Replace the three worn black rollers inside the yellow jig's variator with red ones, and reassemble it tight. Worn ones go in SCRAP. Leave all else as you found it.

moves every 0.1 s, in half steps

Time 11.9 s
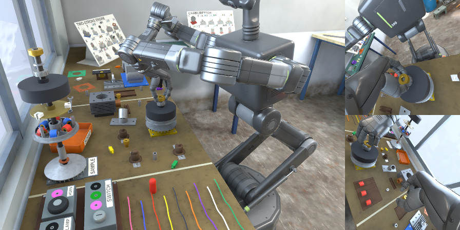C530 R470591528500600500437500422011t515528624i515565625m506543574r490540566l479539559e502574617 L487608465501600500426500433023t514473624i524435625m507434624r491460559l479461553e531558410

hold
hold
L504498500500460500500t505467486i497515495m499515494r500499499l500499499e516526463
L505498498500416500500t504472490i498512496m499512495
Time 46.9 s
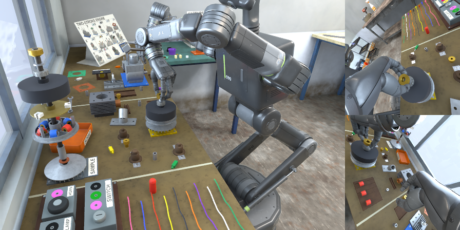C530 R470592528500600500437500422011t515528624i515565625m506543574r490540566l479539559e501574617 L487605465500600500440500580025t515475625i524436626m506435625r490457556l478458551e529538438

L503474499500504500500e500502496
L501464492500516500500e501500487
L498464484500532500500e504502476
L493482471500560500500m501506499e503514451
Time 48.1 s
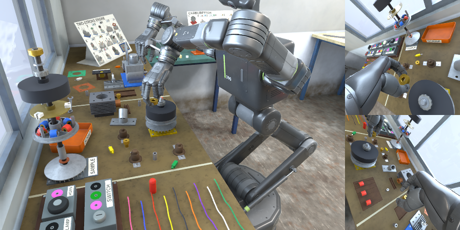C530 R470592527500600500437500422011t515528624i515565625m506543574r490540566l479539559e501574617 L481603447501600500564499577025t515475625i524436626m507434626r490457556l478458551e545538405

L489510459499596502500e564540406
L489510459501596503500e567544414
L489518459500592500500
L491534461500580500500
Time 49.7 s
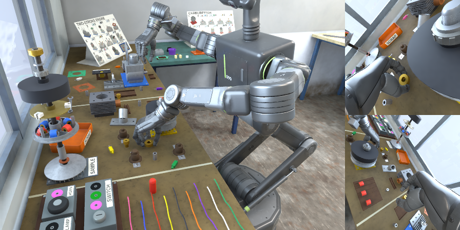C530 R470592528500600500437500422011t515528624i515565625m506543574r490540566l479539559e502574617 L477639436500600500600500493027t515476625i525435626m507434626r490457556l478458551e556568381

Lt500502500i500498500m500498500
Lt500502500i500498500m500498500
Lt500506500i499493500m500494500r500501502l500501501
Lt500509499i499491499m500493499r500500504l501503503
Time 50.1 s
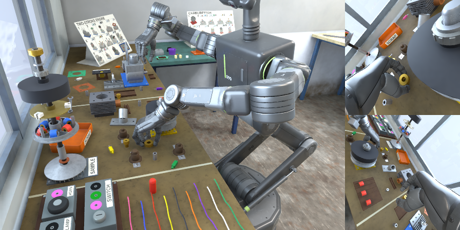C530 R470592528500600500437500422011t515528624i515565625m506543574r490540566l479539559e502574617 L477639436500600500600500493033t515478625i524431626m507430626r490457556l478458551e556568381

Lt500506499i499493499r500501503l500501504
Lt500501500r500502506l500501503
L502496501t500498500r500502505l501501506
L502488501r500501505
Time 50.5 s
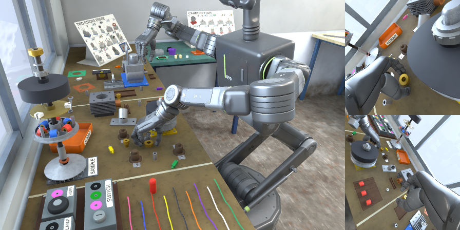C530 R470592528500600500437500422011t515528624i515565625m506543574r490540566l479539559e502574617 L477639436500600500600500493044t515483624i523424625m507425625r490460563l478461556e556568381

L502474501i500501500r500500502
L503458499r500500502
L503440499
L503418499e514452504
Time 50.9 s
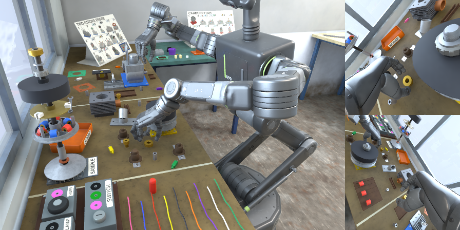C530 R470592528500600500437500422011t515528624i515565625m506543574r490540566l479539559e502574617 L477632436500600500600500493043t515482624i523425625m507425625r490460566l479461559e558564381

L502398501e517442505
L502388501e517442507
L507394514501494498500e508444517
L518410545500480500500e492440529
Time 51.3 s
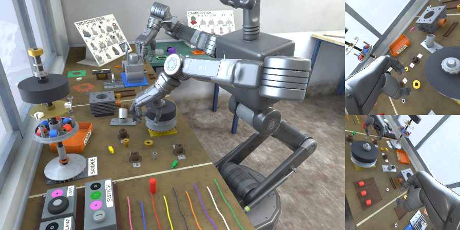C530 R470591528500600500437500422011t515528624i515565625m506543574r490540566l479539559e502574617 L477612436500600500600500495043t515482624i523425625m507425625r490460566l479461559e561553383

L530436576500468500500e471440546
L537454596500458500500e455438564
L539466602500456500500e446438579
L537478596500458500500e446444586
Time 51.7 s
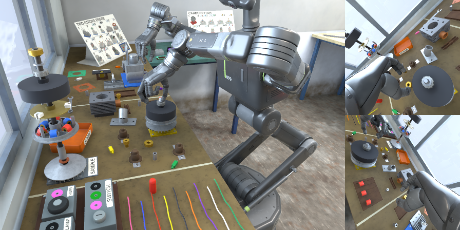C530 R470592528500600500437500422011t515528624i515565625m506543574r490540566l479539559e502574617 L483602453500600500598500520043t515482624i523425625m507425625r490460566l479461559e554541394

L532496579500466500500e452460577
L521526548501478498500e461488551
L509544519e472508525
L504544502
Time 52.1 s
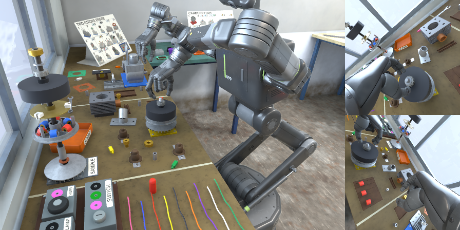C530 R470592528500600500437500422011t515528624i515565625m506543574r490540566l479539559e501574617 L487605465500600500593500536043t515482624i523425625m507425625r490460566l479461559e546537405

L503530499
L503520499
L504514500
hold
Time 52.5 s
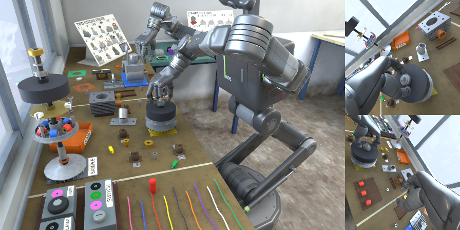C530 R470591528500600500437500422011t515528624i515565625m506543574r490540566l479539559e501574617 L487611465501600500593499536043t515482624i523425625m507425625r490460566l479461559e544539405

hold
R503498499
hold
Lt500498500i500501500m499501500
L500500500t500495500i500504500m499504500
L500502500
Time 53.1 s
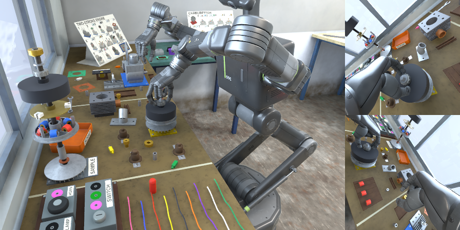C530 R470592528500600500437500422011t515528624i515565625m506543574r490540566l479539559e502574617 L487611465500600500593500536040t515481624i523426625m506426625r490460566l479461559e544539405

Lt500496500i500504500m500504500
Lt500496500i500504500m500504500
Lt500496500i500504500m500504500
Lt500496500i500504500m500504500
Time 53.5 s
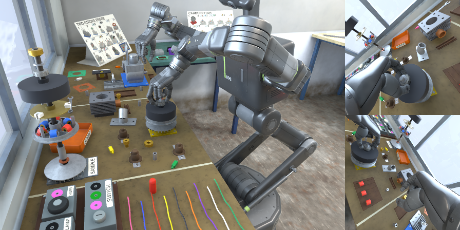C530 R470592528500600500437500422011t515528624i515565625m506543574r490540566l479539559e502574617 L487612465501600500593499536029t515476624i523432625m506431625r490460566l479461559e544540405

Lt500496500i500504500m500504500
Lt500498500i501500500m501500500
Lt500493498i500502499m500502499r500500499l500499499
L503496499t501487496i499504498m500504498r500500497l500500497
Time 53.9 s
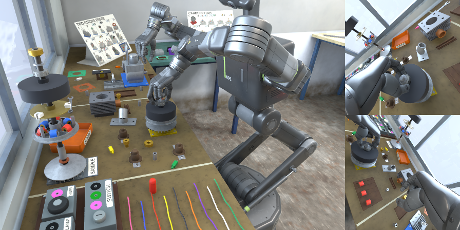C530 R470592528500600500437500422011t515528624i515565625m506543574r490540566l479539559e502574617 L487611465501600500593499536027t515474624i524433625m506432625r490460566l479461559e544540405

L503486499t501486496i499506498m500506498l501500497
L503472499i499507499m500507498r500500497l501499497
L501456498r500500497l501499497
L501448494499496502500
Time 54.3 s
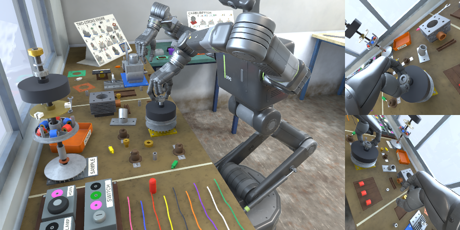C530 R470592528500600500437500422011t515528624i515565625m506543574r490540566l479539559e501574617 L487606465500600500593500536025t516473624i524433625m506433625r490460561l479460555e545538404

L503446482499492502500r500500497l500500498
L505458459500484500500
L506488424500474500500r500499497l500500498e533496468
L507514397500464500500e536504461
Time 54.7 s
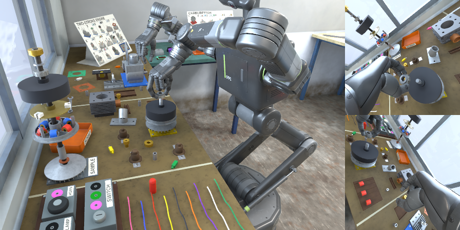C530 R470591528500600500437500422011t515528624i515565625m506543574r490540566l479539559e502574617 L488601455500600500588500548025t516473624i524433625m506433625r490459558l479460553e550536401

L508528384500458500500
L507536388500458500500r500499498l500499499
L508552401500462500500
L507570427500472500500
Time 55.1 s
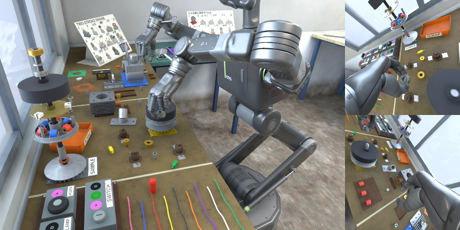C530 R470592528500600500437500422011t515528624i515565625m506543574r490540566l479539559e502574617 L489609434500600501572500569025t516473624i524433625m506433625r490458557l478459551e556540393

L506594461e482544486
L504606486r500498499l500499500e468546497
L503606499e461550505
L502592501e463548504
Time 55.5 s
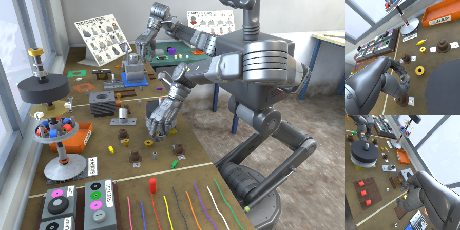C530 R470592528500600500437500422011t515528624i515565625m506543574r490540566l479539559e502574617 L489630431501600500569499572025t516473624i524433625m506433625r490457556l478458551e552549391

L502568501
L503546499
L503524499
L503512499t501492499i499504499m500504499
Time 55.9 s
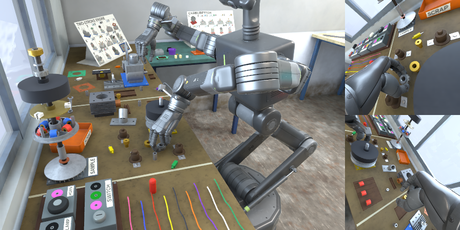C530 R470591528500600500437500422011t515528624i515565625m506543574r490540566l479539559e502574617 L489639431500600500570500572025t516473624i524433625m506433625r490457556l478458551e548555391

L503504499t500499500i500501500m500501500
L503502499t500501500i500499500m500499500
Lt500501500i500498500m500498500
Lt500501500i500497500m500498500
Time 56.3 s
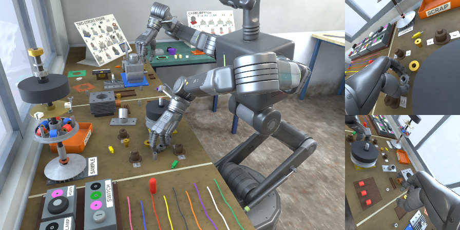C530 R470592528500600500437500422011t515528624i515565625m506543574r490540566l479539559e502574617 L489639431500600500570500572029t515476624i524432625m506431625r490457556l478458551e548556391

Lt500502500i500497500m500497500
Lt500507500i500493500m500494500r500502502l500501502
Lt500507500i500492500r500501504l501502503
Lt500505500i500493500r500502507l501502506
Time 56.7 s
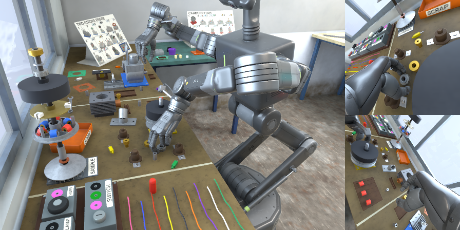C530 R470592528500600500437500422011t515528624i515565625m506543574r490540566l479539559e502574617 L489639431500600500570500572042t515482624i524424625m506426625r490458559l478460553e548556391

Lt500501500i500495500
L502492501i500498500r500500504l500500503
L502482501i500502500r500500502l500500502
L502468501r500500502l500500502
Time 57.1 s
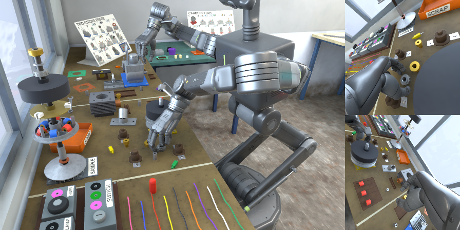C530 R470592528500600500437500422011t515528624i515565625m506543574r490540566l479539559e502574617 L489638431500600500570500572043t515482624i524423625m506425625r490459564l479461558e548555391

L503454499
L503434499r500501501e521460502
L503416499i500501500r500501501e525448507
L503398499
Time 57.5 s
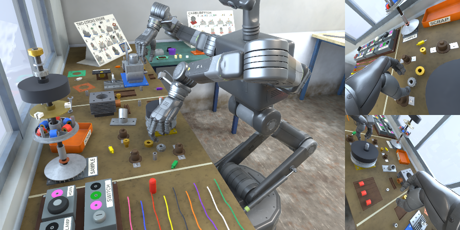C530 R470591528500600500437500422011t515528624i515565625m506543574r490540566l479539559e502574617 L489624431500600500570500572042t515482624i524424625m506425625r490460565l478461559e552548391

L502390501
L501402522500508500500
L498418549500518500500t500499500i500502500m500502500
L498442580500530500500t500497500e488466534
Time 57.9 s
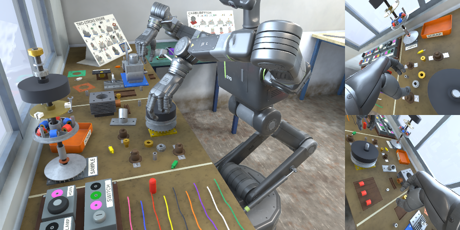C530 R470592528500600500437500422011t515528624i515565625m506543574r490540566l479539559e502574617 L488606437500600500575500566041t515481624i524426625m506426625r490460566l478461559e556540393

L497458599500536500500t501487498i499506499m500506499r500500499l500500499
L497468608500540500500t500499500i500501500m500501500r500500501l500501500
L497472608500540500500t500501500
L499494589500534500500
